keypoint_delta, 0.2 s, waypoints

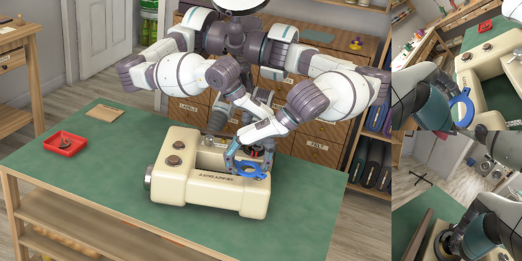R 252 735 1186, 6 100 -2, 95 -6 -29, 0, tips 21 47 153, 25 68 155, 9 56 78. L 205 707 1004, -1 100 0, 99 1 11, 65, tips 21 -12 153, 34 -97 155, 9 -97 155. Base. Camera 874, 4 52 86, 100 -8 0

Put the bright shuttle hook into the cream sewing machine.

R500508501497500501505500498t501508497i501491497m500500500 L500500501485499498514499501t500488500i499506500m500506499 B500500500
